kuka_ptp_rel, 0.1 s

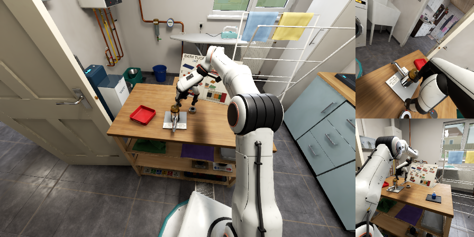R joints -25 40 59 2 108 -137, 572 378 131, -2 0 -100, -56 83 1, 40, tips 22 22 177, 21 104 177, 9 62 105, -14 57 94, -30 55 85. Torso joints 432. Base. Camera 15 189 647, 61 27 -74, 40 -92 0

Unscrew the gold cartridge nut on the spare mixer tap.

PTP_REL {A1 -0.75, A2 0.46, A3 -0.73, A4 0.26, A5 -0.34, A6 0.92}
GRIP(43.2)
SET_index({index_x 0.4, index_y 1.7, index_z 0.0})
